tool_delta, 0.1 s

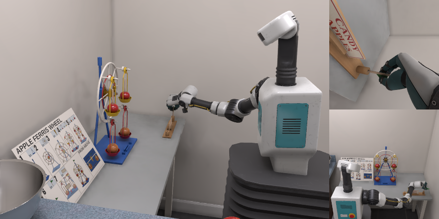R 86 650 1845, 12 71 70, -99 0 17, 0, tips 15 40 124, 23 54 125, 6 54 125, -10 40 61, -21 40 55. Base. Camera 738, 1 34 94, 100 -4 0

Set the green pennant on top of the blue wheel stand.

R496501495t502514495i498493497m500494497r500500497l500500498
